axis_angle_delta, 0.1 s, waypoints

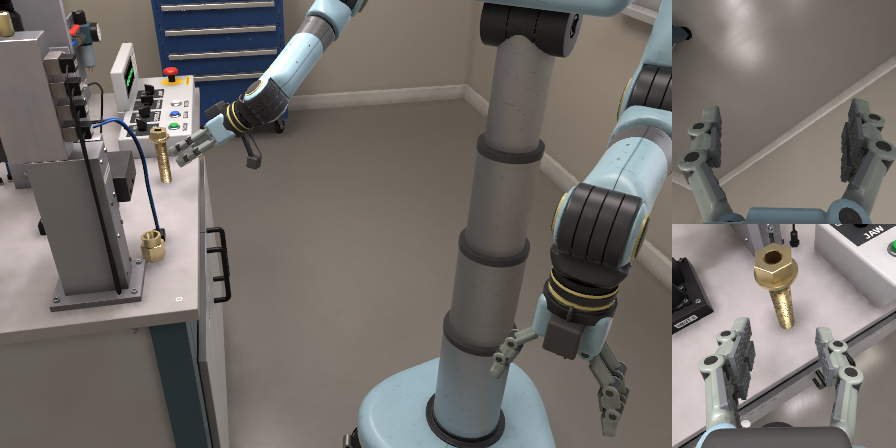R 242 -614 930, 27 -78 -57, -96 -27 -9, 60. L 501 241 949, 0 0 -100, 0 100 0, 104. Camera 1023 301 1471, -70 -48 -53, -56 83 0

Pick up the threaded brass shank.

right position: 0.0 -0.2 -0.2; rotation: 0.29 0.93 0.20 0.1
left position: 0.0 0.0 0.0
